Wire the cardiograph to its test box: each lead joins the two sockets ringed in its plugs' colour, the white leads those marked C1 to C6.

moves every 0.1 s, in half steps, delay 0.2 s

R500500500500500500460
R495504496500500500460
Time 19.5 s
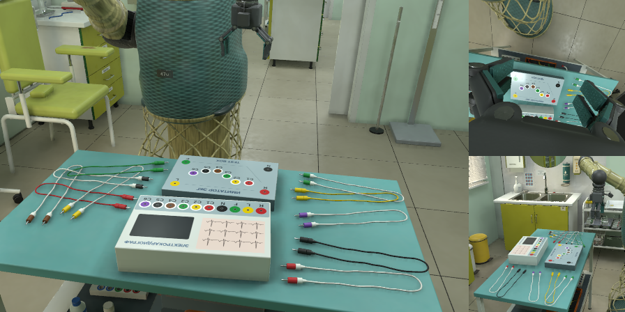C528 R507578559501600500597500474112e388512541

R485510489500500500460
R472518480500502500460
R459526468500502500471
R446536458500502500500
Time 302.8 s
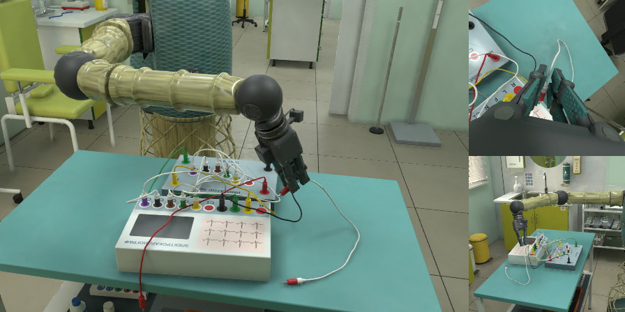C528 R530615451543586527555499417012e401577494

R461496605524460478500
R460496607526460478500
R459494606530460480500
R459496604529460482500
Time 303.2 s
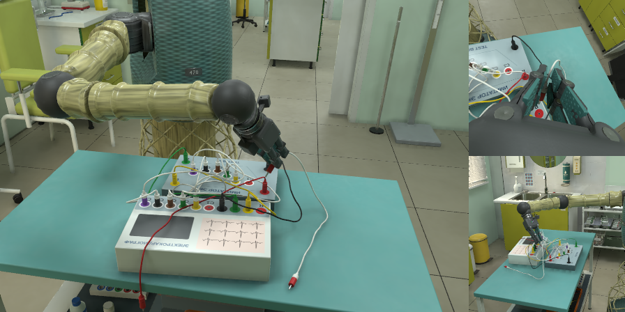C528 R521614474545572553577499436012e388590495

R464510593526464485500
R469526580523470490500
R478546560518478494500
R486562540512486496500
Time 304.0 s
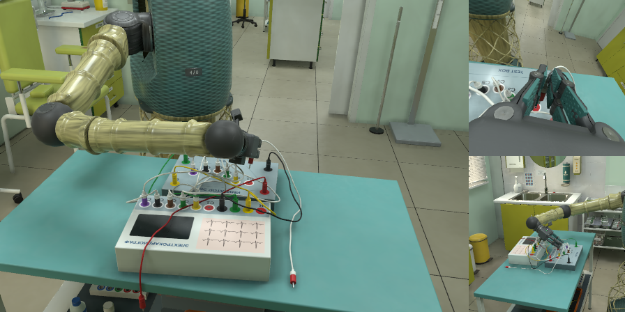C528 R510629501531549581593500464012e382611500

R502516501
hold
hold
hold
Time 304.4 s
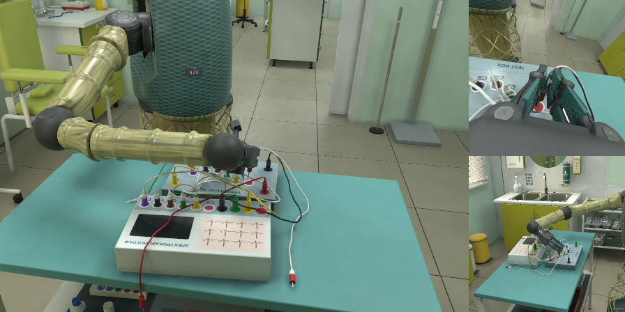C528 R510633501531549581593500464012e382613500

hold
R500500500e499508497
R502506501e501510498
R503512499e502510501
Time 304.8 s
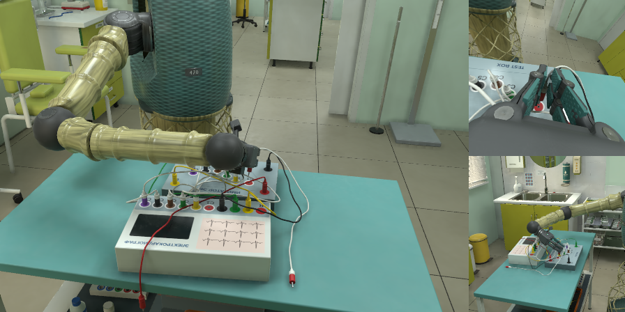C528 R510633501531549581593500464012e382614500

R503514497
R502516501
R502512501
R501510503
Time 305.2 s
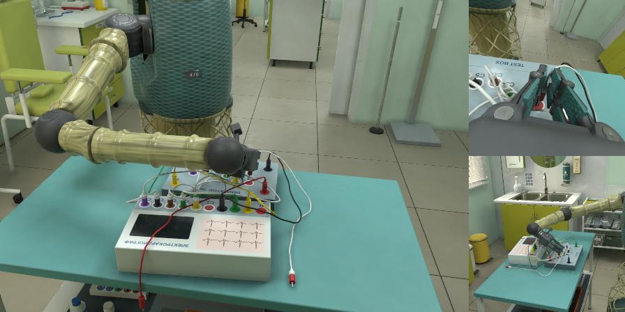C528 R511636501531549581593500464012e383615500

R501508503
R501506503
R502506501
R502506501
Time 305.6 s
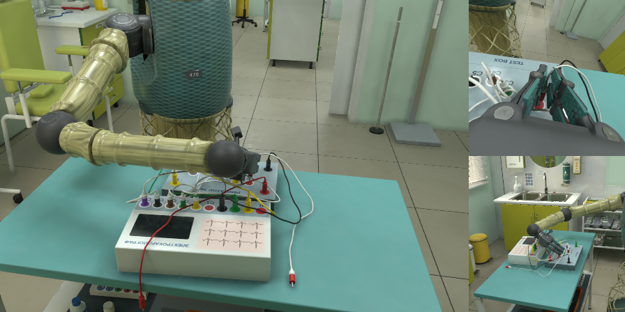C528 R511638501531549581593500464012e383616500

R501506503
R499506502
R500504500
R499504497
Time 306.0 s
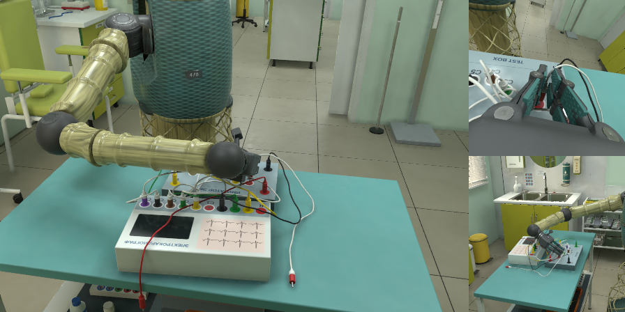C528 R511639501531550581593500464012e383616500

R497504492497500503500
R496502490492500503500
R495502487488500504500
R493502484487500505500
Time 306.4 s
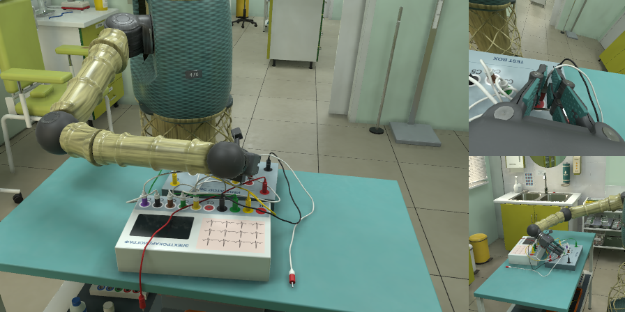C528 R511639501530551581594500465012e383616500

R493504484487500505500
R495506485487500505500
R496506488490502504500
R497504492492502503500
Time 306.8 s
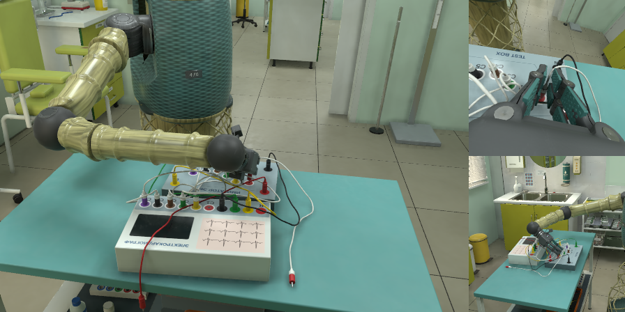C528 R510639498529558576594500465012e383612499

R498504495495500502500
hold
hold
R500506500
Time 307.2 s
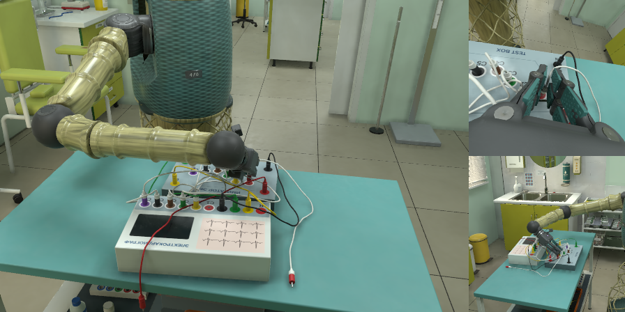C528 R510639498528560575594500465012e382611499

R501510503
R501512503497500501500
R500514504
R500518504
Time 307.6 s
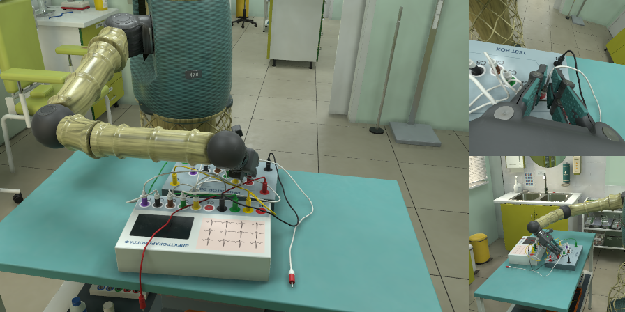C528 R510640498528561574593500464012e382611499

R501520503
hold
R501516503
hold
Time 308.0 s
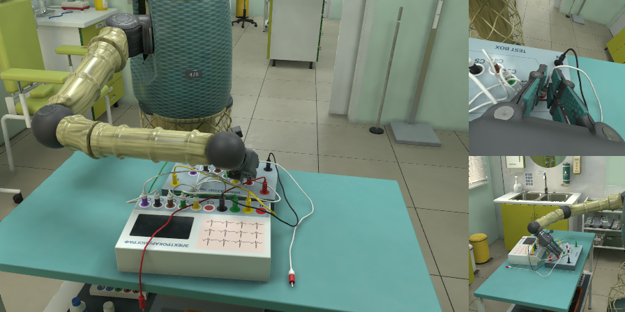C528 R510641498528562574593500464012e382611499

hold
R501508503
R499502502
R500498500
R500496500
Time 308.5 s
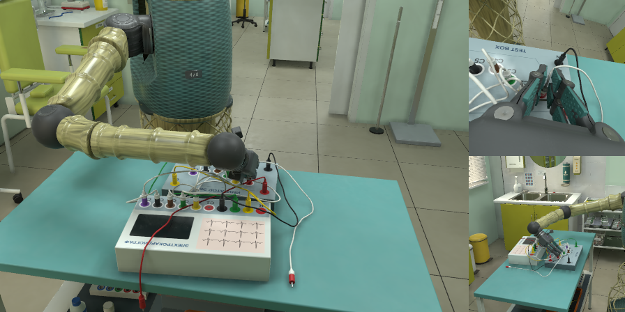C528 R510641498528561574593500464012e382611499

R499498502
R499500502500500500510
R499500502500500500507
hold
hold
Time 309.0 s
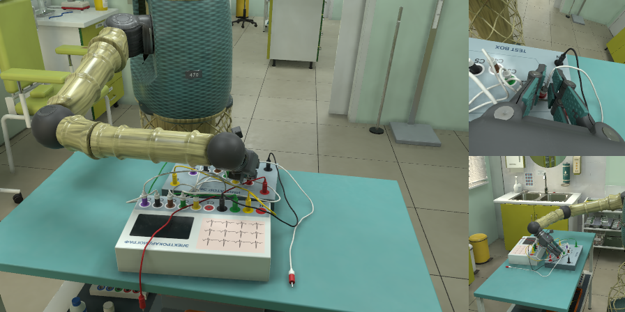C528 R510641498528562574593500464019e382611499

R501500498
R497492490
R494482482
R490468472
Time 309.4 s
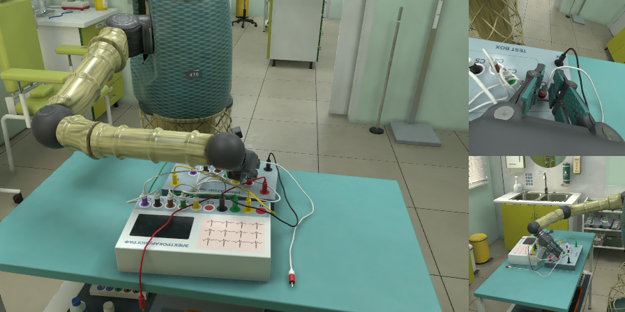C528 R509640497528562574593500464019e382611499

R488456467497500501500
R492440471492498503500
R499428476485494505500
R505424476480492507500
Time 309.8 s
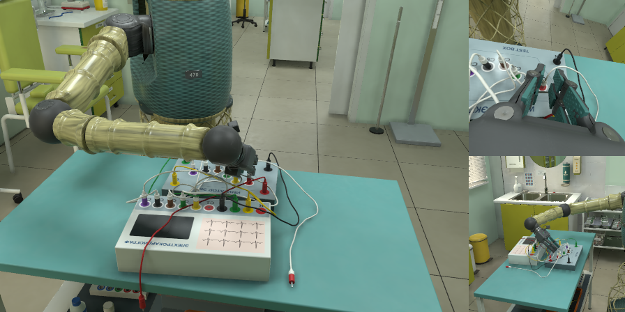C528 R507631491527564572594500465019e382604498

R511430468477492510511e533436488
R517452449475494509500
R525476428473492508500
R533494410473492508500
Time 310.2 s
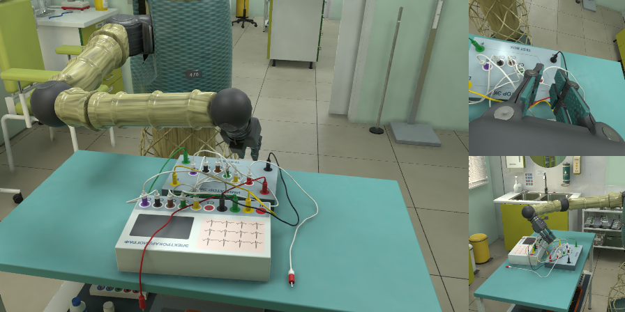C528 R510616481519578560596500470030e389591495

R538504401473492508500
R537510399471492508500
R536512396469492507500
R535520398469492507500
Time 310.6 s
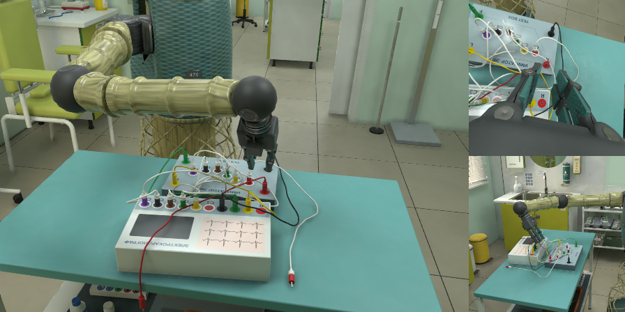C528 R516617462511587547597500476030e406581494

R537532400467492506500
R534550408465492505500
R530562415465492505500
R525574428468492504500
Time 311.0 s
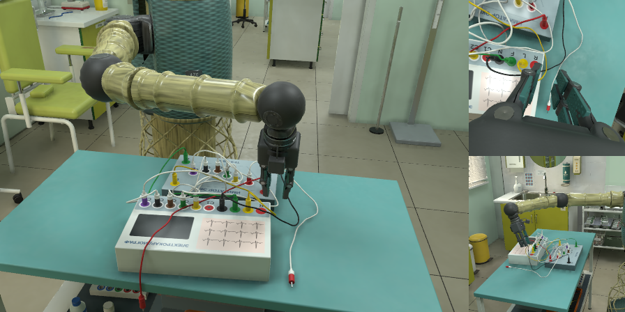C528 R524625439504597525599500483030e424576496

R523580438471492503500
R516574450475494503500
R513560462480494502500
R508542475485496500500
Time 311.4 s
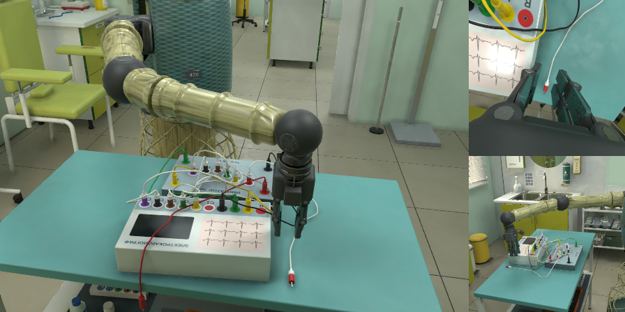C528 R528639427500600508599501488030e434579498

R508528486489498500500
R503516493
hold
hold
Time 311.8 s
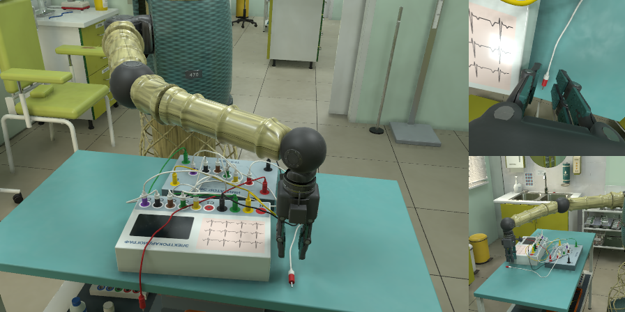C528 R530645423500600501599501490030e436582498

hold
R500512500500498500492
R502524501
R504536502500498500500
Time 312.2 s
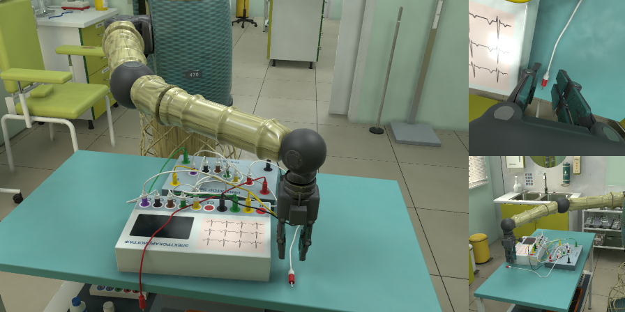C528 R529646423500600500600500490030e436582498

R504540500
R502538501
R500532500498498499500
R500526500
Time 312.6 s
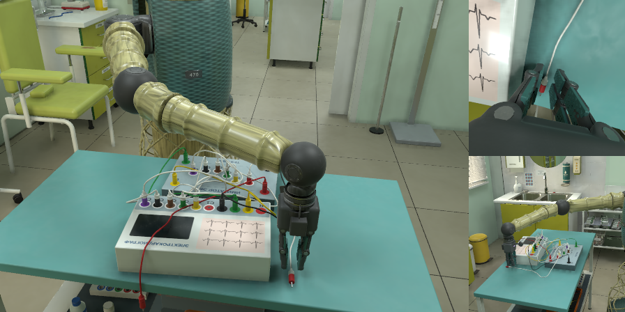C528 R530654423500600501600501491022e438586499

R500522500500500500500
R500514500
hold
R499502502500500500490
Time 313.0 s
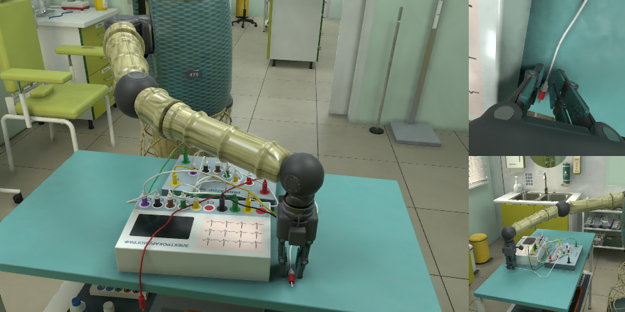C528 R530659423500600500600500492022e438588499

R499502502500500500490
R502502501500500500481
hold
hold
